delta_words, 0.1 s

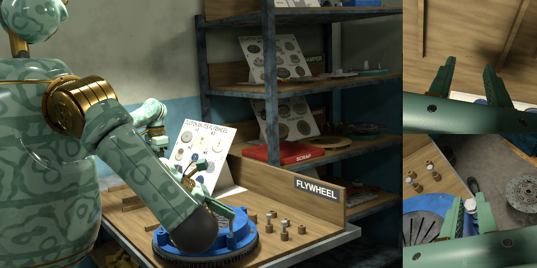R 41 410 1007, 81 58 10, 12 0 -99, 18. L -182 392 1429, -1 100 0, -50 0 86, 40. Base. Camera 577, -1 19 98, 100 7 0

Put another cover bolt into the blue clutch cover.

R down 14 tipaway 0 close 18 L right 0 B500500500
